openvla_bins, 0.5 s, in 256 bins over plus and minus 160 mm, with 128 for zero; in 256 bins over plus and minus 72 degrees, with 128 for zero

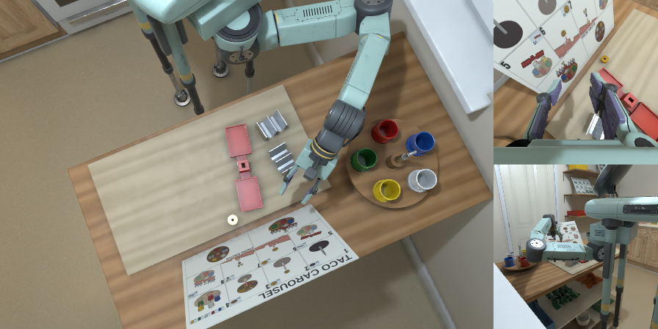R 128 70 957, -34 69 65, -86 -51 9, 50. Base. Camera 1120, 0 -17 -99

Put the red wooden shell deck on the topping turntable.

88 115 143 128 134 161 106 128 128 128
